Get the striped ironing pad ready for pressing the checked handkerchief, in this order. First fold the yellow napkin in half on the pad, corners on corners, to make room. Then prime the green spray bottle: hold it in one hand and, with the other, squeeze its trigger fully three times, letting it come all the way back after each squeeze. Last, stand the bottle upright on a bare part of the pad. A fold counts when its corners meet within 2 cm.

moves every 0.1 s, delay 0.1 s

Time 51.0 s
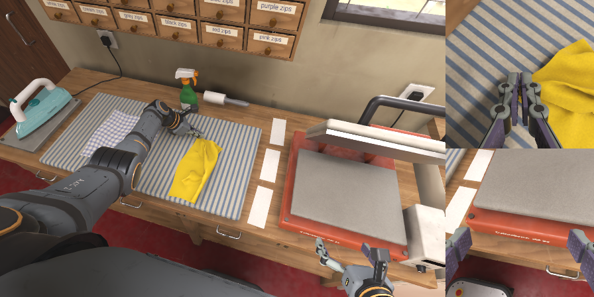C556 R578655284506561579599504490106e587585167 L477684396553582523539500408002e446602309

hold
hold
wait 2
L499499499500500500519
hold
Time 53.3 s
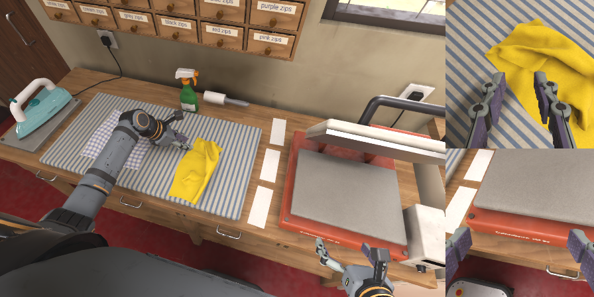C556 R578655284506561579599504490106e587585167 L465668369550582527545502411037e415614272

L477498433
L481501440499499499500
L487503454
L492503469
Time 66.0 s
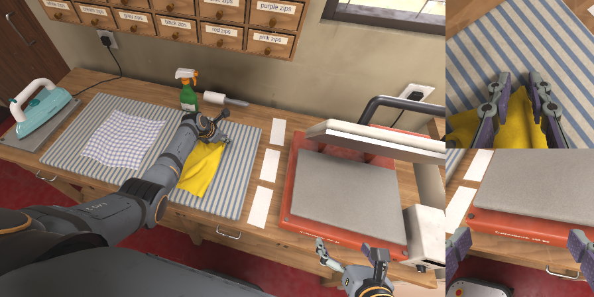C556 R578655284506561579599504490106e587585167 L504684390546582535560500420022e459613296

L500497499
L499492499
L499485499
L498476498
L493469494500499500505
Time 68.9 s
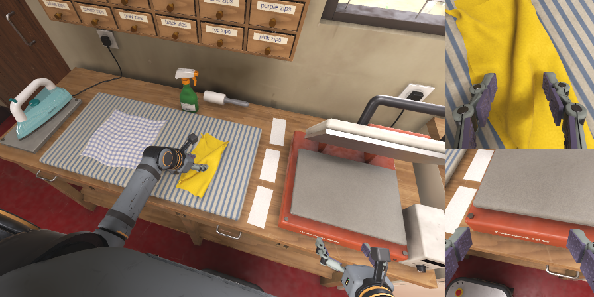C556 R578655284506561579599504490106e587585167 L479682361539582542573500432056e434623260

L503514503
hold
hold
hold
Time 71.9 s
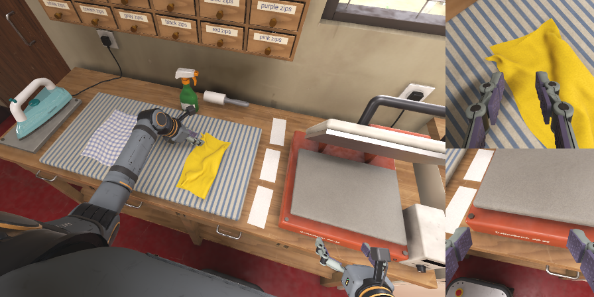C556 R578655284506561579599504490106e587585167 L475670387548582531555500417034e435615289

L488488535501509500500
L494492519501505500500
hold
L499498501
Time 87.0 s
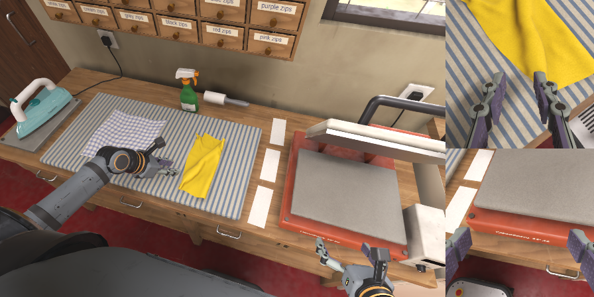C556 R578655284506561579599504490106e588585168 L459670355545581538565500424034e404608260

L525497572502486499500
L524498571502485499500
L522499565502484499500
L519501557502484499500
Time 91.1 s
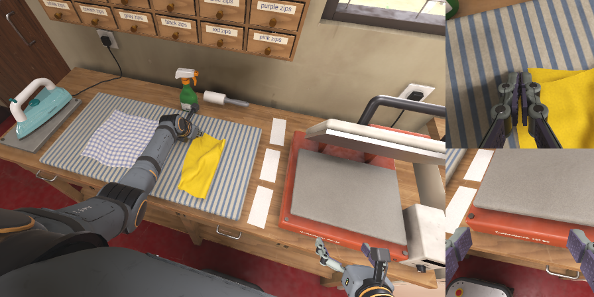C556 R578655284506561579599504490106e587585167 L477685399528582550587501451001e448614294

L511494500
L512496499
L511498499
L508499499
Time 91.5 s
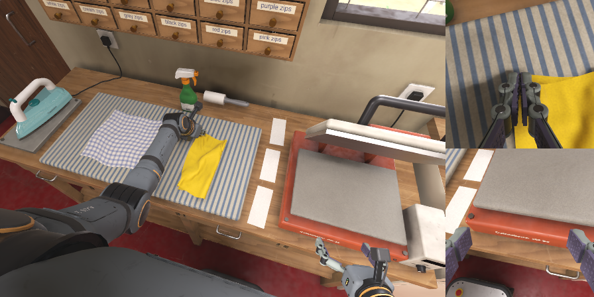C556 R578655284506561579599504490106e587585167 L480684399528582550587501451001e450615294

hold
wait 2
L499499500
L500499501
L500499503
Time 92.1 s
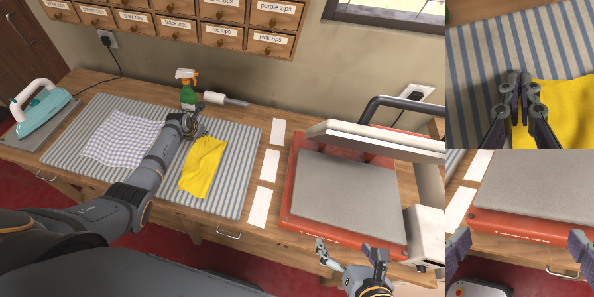C556 R578655284506561579599504490106e587585167 L482684399528582550587501451001e451614294

L501499503500500500520
hold
L500499501
hold
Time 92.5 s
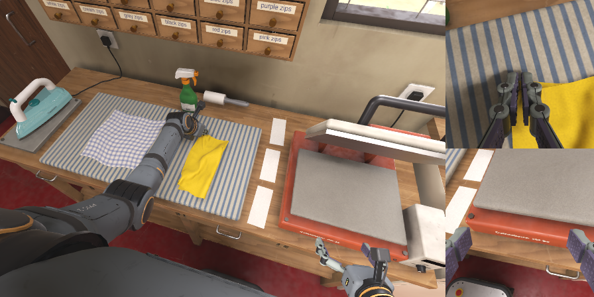C556 R578655284506561579599504490106e587585167 L482684400528582550587501451011e451614295

hold
hold
L500498499
L500493499
L499486498
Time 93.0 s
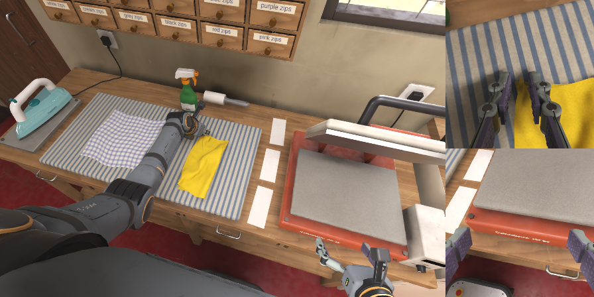C556 R578655284506561579599504490106e587585167 L482684400528582550587501451021e451614295

L497477495500501500503
L494469491500503500507
L489470481500506500500
L486474473500509499510
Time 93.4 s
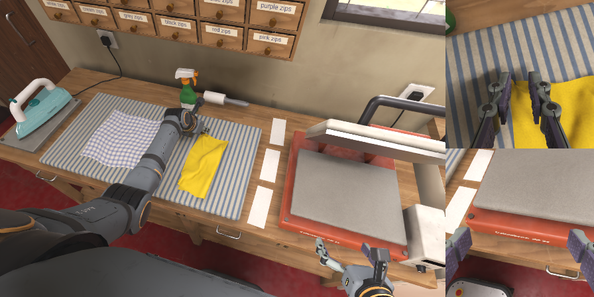C556 R578655284506561579599504490106e587585167 L481676399528582550586501449023e448616291

L485483471500509499500
L488489476500508499500
L492494485
hold
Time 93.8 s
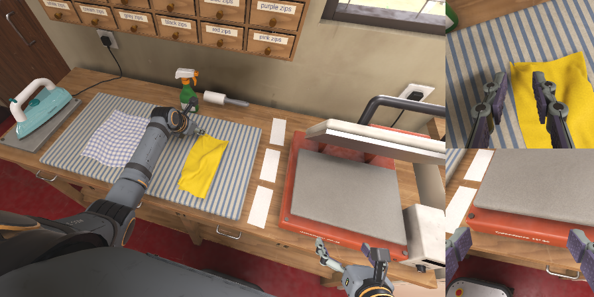C556 R578655284506561579599504490106e587585167 L477670391533582547581501442031e440618284

L499499497
hold
hold
hold
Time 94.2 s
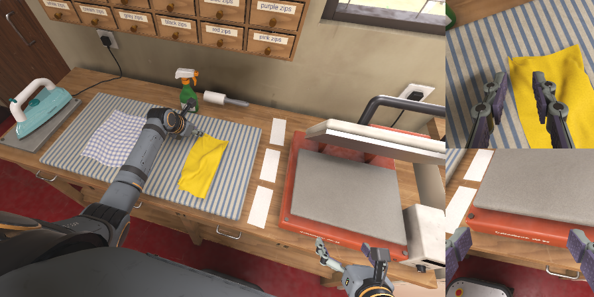C556 R578655284506561579599504490106e587585167 L476670389534582546581500441031e439618284

hold
L495500493500504500500
L489502485500509500500
L479505470500517500500
L470506457500525500500
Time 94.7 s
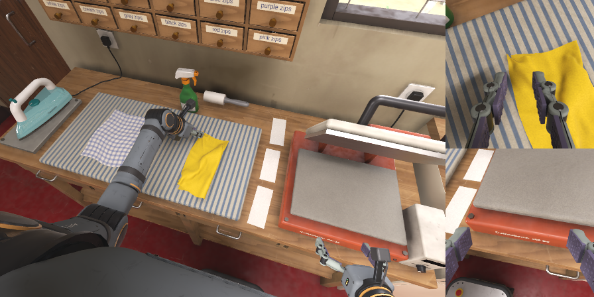C556 R578655284506561579599504490106e587585167 L474671387536582544577500436031e434618281

L463507444500532500500
L459505437500536499500
L458504433500537498500
L459501432500537498500
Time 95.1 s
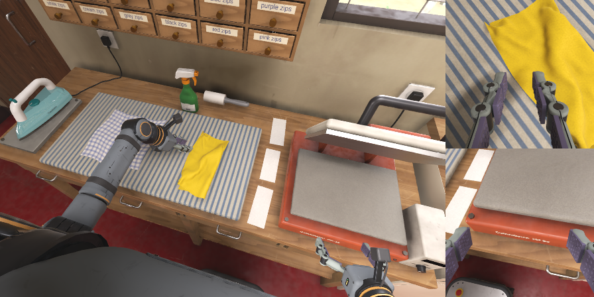C556 R578655284506561579599504490106e587585167 L463673369549582530551501414031e415614273

L462499434500535497500
L465497439500532496500
L472497450500525496500
L480497464500518497500
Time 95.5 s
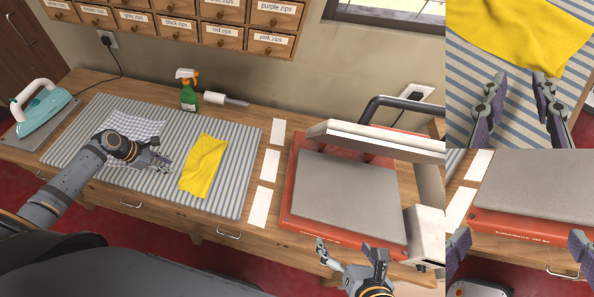C556 R578655284506561579599504490106e588585167 L450673348559580509515501401031e399603267

L489498479500510498500
hold
hold
hold
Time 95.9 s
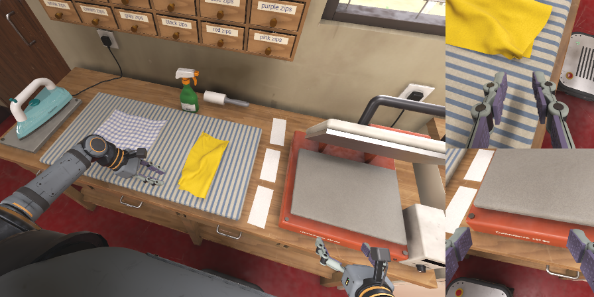C556 R578655284506561579599504490106e588585167 L446673342561579503503501400031e396600266

hold
L506502500500499499500
L513505501500497497503
L525511502500494494500
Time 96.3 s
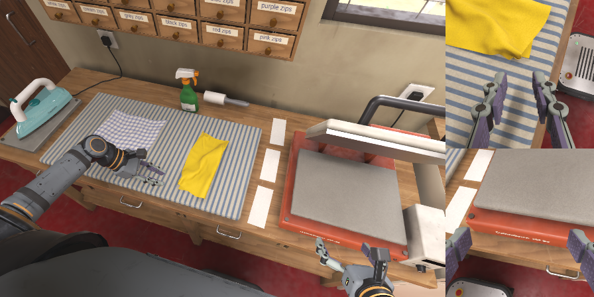C556 R578655284506561579599504490106e588585167 L448674342562578503504500400031e397601265

L533516503501491493500
L534520504501491493500
L529521503501493494500
L519520502
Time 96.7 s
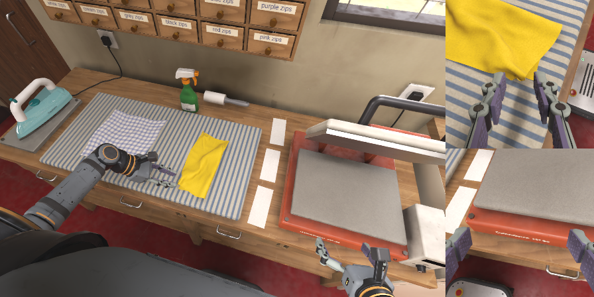C556 R578655284506561579599504490106e587585167 L458680343568573509513500401034e406609263

L511519501
L505515500500499500500
L503511500
hold
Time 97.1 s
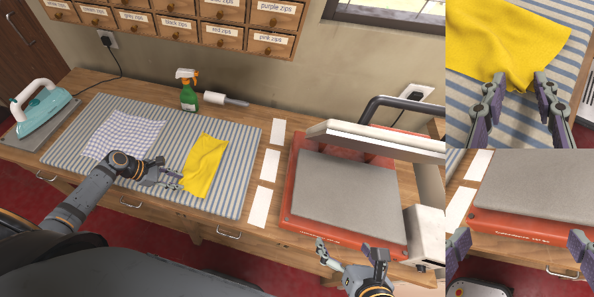C556 R578655284506561579599504490106e587585167 L461686343569572510515500401034e411613264

hold
hold
hold
L500502499500500500490
L500502499501500500490
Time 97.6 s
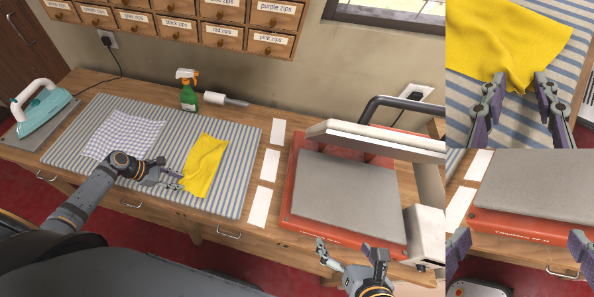C556 R578655284506561579599504490106e587585168 L461686344569572510515500401034e412613264

L500502499501500500490
hold
hold
hold
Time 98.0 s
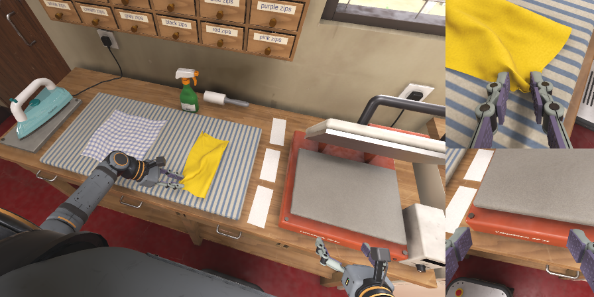C556 R578655285506561579599504490106e587585168 L461686344569572510514500401024e411613264

L500502500500500501494
hold
hold
hold
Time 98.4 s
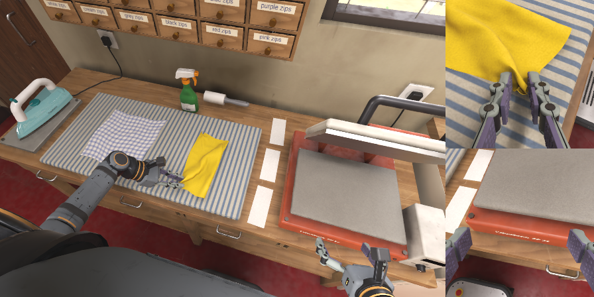C556 R578655284506561579599504490106e587585168 L461686344569572510514500401019e411613264

L500502500501499500494
hold
hold
hold
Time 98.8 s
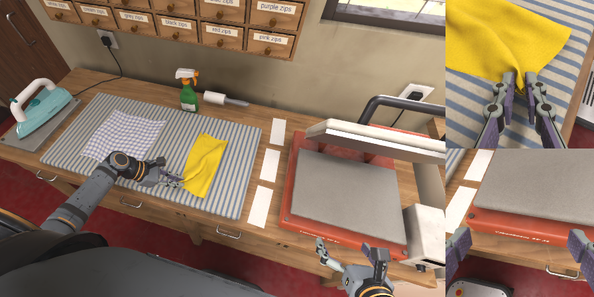C556 R578655284506561579599504490106e587585168 L461686343569572510515500401013e411613264

L500502500500500501500
L500502500500500501496
hold
hold
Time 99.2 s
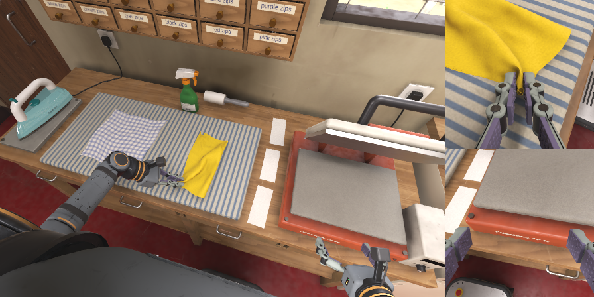C556 R578655284506561579599504490106e587585168 L461686343569572510515500401008e411613264

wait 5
L499500500
L499498500500500500505
L499495500
L499491500500500500516
L494483498
L489476497501500500512
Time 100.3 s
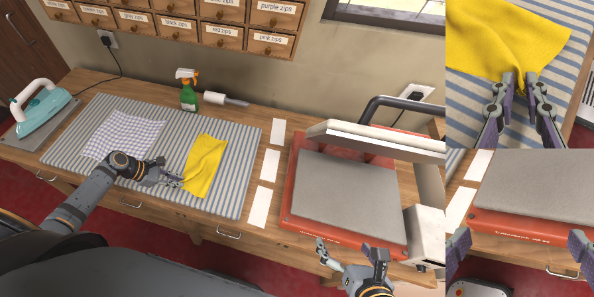C556 R578655284506561579599504490106e587585167 L461684343569572510515500401024e410612263

L485474496
L485476497
L490484498
L495491499
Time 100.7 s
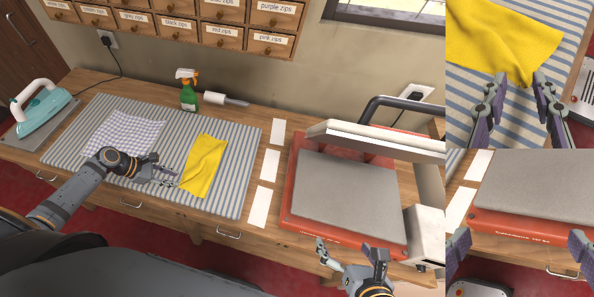C556 R578655284506561579599504490106e588585168 L457676343568572511515501401031e401606262

hold
hold
hold
L503500507499496501500
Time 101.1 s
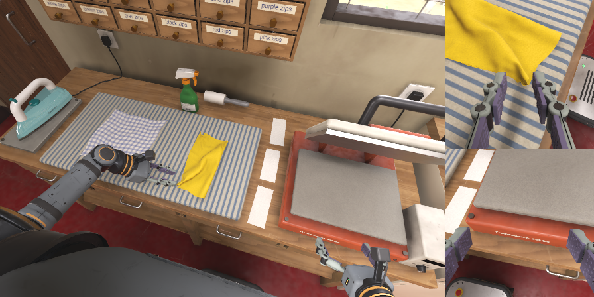C556 R578655284506561579599504490106e587585167 L456675342569572511515500401031e401605262

L507502518499492502500
L514505537498484503500
L521508552497477504503
L526509564495470505500
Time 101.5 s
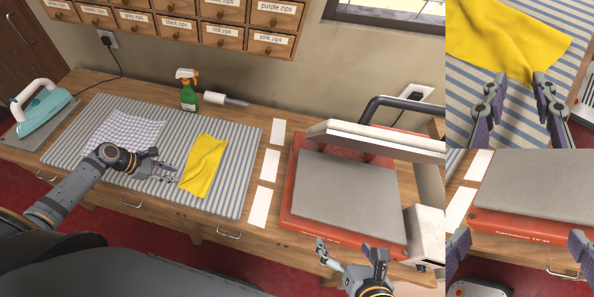C556 R578655284506561579599504490106e588585168 L459676350566574517526499403031e408610266

L530508570495466505500
L532505573495464506500
L533502573496464506500
L533500570498464506500
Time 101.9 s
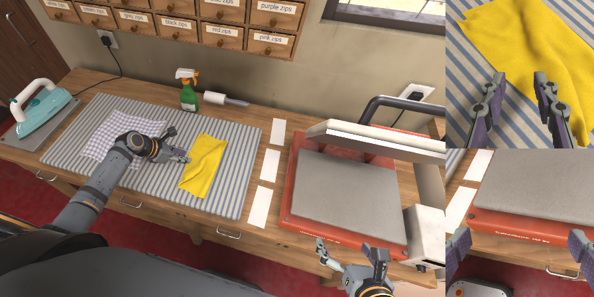C556 R578655284506561579599504490106e587585167 L468680373552579533559495419034e428618277

L532499564500466506500
L528501551501473505500
L522504538501481504500
L514510523501489503500
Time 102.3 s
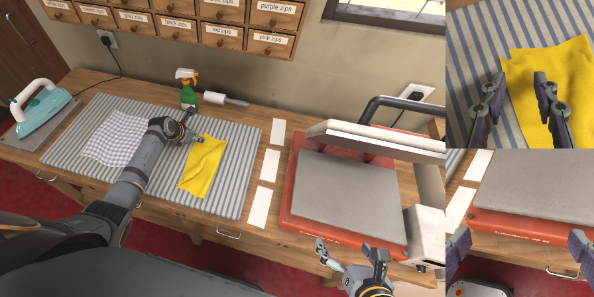C556 R578655284506561579599504490106e587585167 L478680393533582547583498445034e445617289

L507514513
L503514506
L501510503
hold
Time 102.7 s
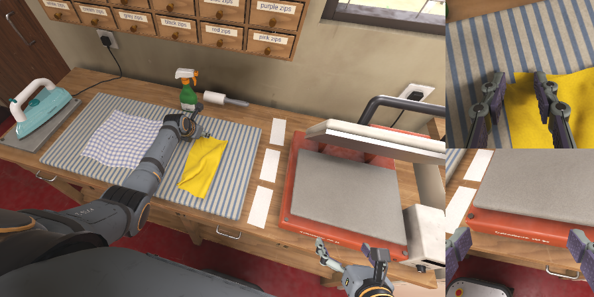C556 R578655284506561579599504490106e587585167 L481685398529582550587500450034e450615293

hold
hold
L499502499
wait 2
L500501499500500500492
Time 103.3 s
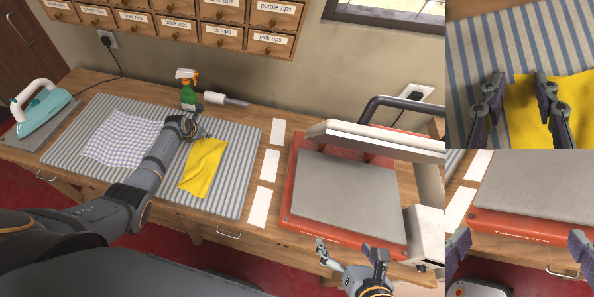C556 R578655284506561579599504490106e587585167 L481685398529582550587500450034e450615294

L502501498500500500490
L503502497500500500490
L503502497500500501490
L502501497500500501490
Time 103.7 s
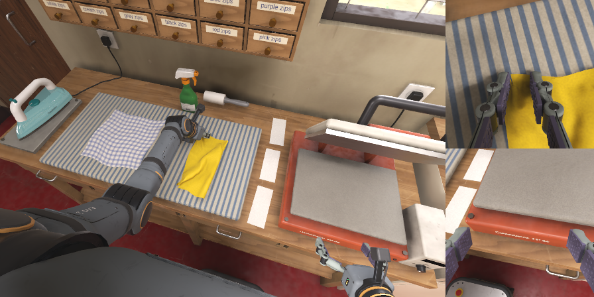C556 R578655284506561579599504490106e587585167 L482685398529582550587500450021e451615293

L502501497
hold
hold
L500501498
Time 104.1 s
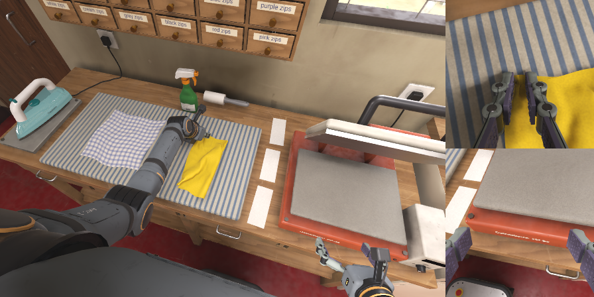C556 R578655284506561579599504490106e587585167 L483685397528582550587500450014e451615293

hold
L500500498
L500498498500500500503
L499493497
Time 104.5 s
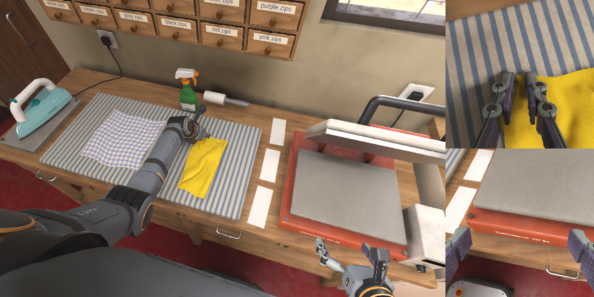C556 R578655284506561579599504490106e587585167 L483685397528582550587501450014e451615292

L498487495500501500511
L492479487500504500500
L487474478500507500506
L484473473500509500500
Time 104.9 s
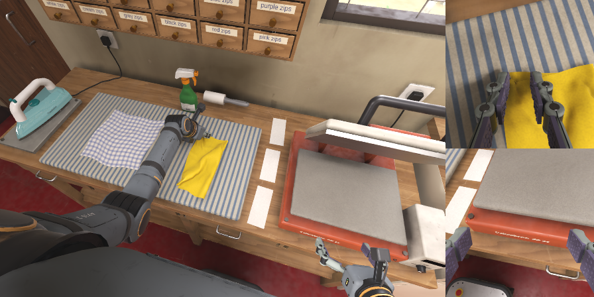C556 R578655284506561579599504490106e587585167 L481680394529582549585501448030e447618287

L486476474500509499500
L491484482500507499500
hold
L499497497
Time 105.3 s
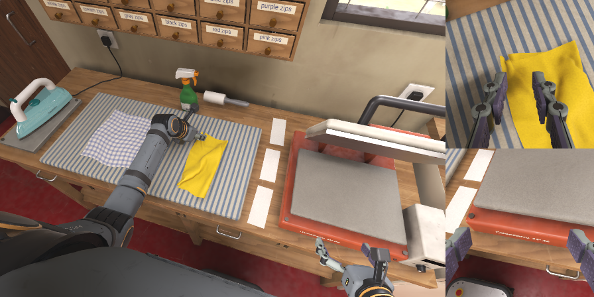C556 R578655284506561579599504490106e587585167 L478674388534582547581500441031e441619282

hold
hold
hold
hold
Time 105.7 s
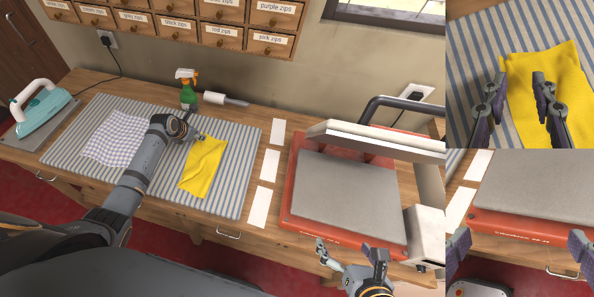C556 R578655284506561579599504490106e587585167 L478674387534582546580500441031e440619282

hold
L499499499
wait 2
R497500498499502503500 L495496501501502503504
R494500498498504508500 L491493505503506506515
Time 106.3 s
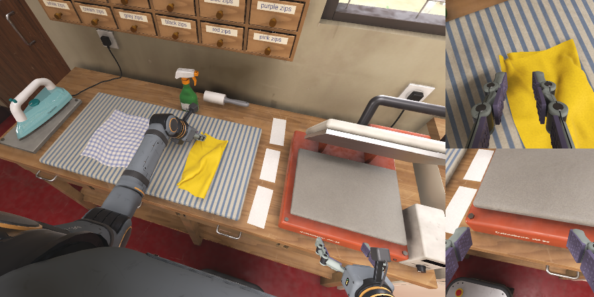C556 R578655284506562579599505489106e587585167 L477674387534582546580501440032e440619282

R489501497496507515500 L482488512506511511500
R484502495494510522500 L474484518508516515521
R477503494492513530500 L465478524510521521500
R471503493490515536500 L458473528512526526526
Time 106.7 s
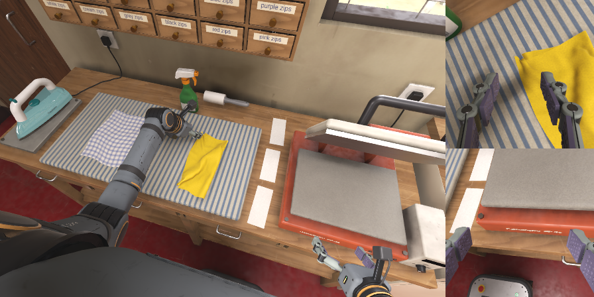C556 R573656283499566575594525478106e586585167 L470669393529583548568518429061e437617286

R466502492487516539500 L453469531512528529500
R463501491486515541500 L450467531511529530525
R460500491485514541500 L448464531511529531500
R460499491484513541500 L447463530510530532520
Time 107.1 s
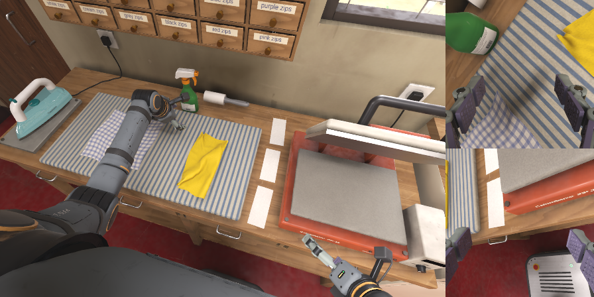C556 R562657280481572566569558456106e585587167 L454659403517584552531545416092e432612293

R462497492485510538500 L446461528509530533500
R466496492487508534500 L445460527507529533507
R474496493490505526500 L445458525506528533500
R482496495493503519500 L445457524505527533500
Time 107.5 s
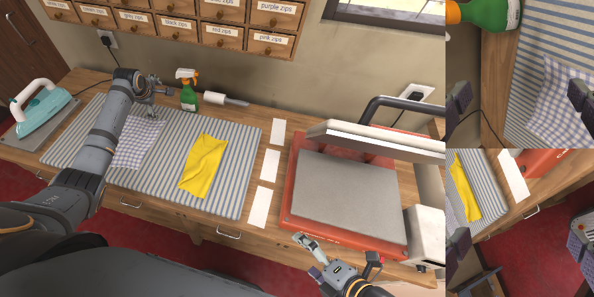C556 R551656278460570559537571440106e583590168 L436646413504583556483556419106e427605300

R490497496495501511500 L450460520503525530500
L456465517502522527500
L467473512501516520500
L477480508501511514500
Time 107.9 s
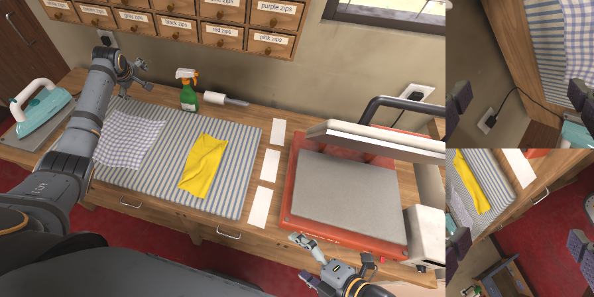C556 R548656278454569556529572437106e584590169 L421635419494581558446546430106e423599305

L487488504501506508500
L494493501
hold
hold
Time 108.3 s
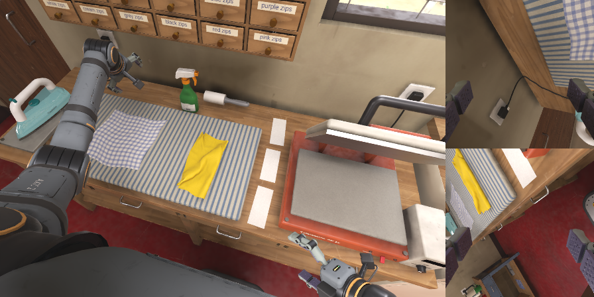C556 R548656278454569556529572437106e585590169 L418632420491580559439543433106e422597306

hold
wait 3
R501500498 L502499498
hold
hold
